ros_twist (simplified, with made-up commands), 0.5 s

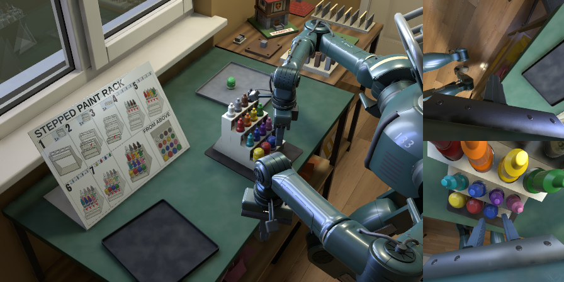R 343 -225 841, 1 1 -100, -13 -99 -1, 35. L 429 163 883, 0 0 -100, 96 -27 0, 0. Base. Camera 564 838 1766, -1 -75 -66, -100 2 0

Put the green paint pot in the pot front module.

right_twist: {linear: {x: -0.014, y: -0.135, z: 0.125}, angular: {x: 0.00, y: -0.01, z: 0.02}}
right_gripper: {position: 0.035}
left_twist: {linear: {x: 0.000, y: 0.000, z: 0.000}, angular: {x: 0.00, y: 0.00, z: 0.00}}
left_gripper: {position: 0.000}
cmd_vel: {linear: {x: 0.000, y: 0.000}, angular: {z: 0.000}}
